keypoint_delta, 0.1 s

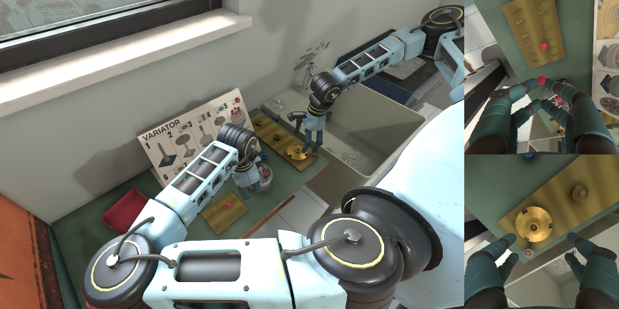R 271 614 566, 0 100 1, -9 -1 100, 76, tips 18 -46 131, 19 46 131, -19 46 131, -19 -46 131. L 52 588 351, 17 98 7, -36 -1 93, 6, tips 19 11 130, 19 -12 130, -19 -6 128, -19 6 128. Base. Camera 684, 1 78 63, 100 -1 0

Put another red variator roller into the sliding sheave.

R500500500501500496500500505t500500500i500500500m500500500r500500500 L523471546508501479490501488t500495498i500507497m500502499r500498499
